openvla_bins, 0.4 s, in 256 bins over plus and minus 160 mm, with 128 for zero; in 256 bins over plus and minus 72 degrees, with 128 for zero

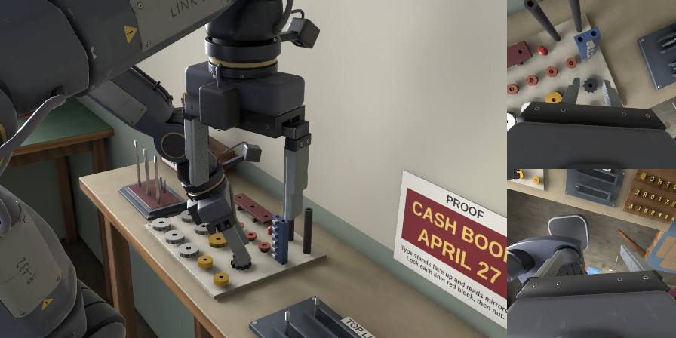R -10 19 616, -1 91 41, 79 25 -56, 110. L -19 131 1016, 41 82 40, 8 40 -91, 43. Camera 567, 0 -91 -41

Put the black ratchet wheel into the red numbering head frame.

128 128 128 128 128 128 255 128 140 133 128 129 128 101
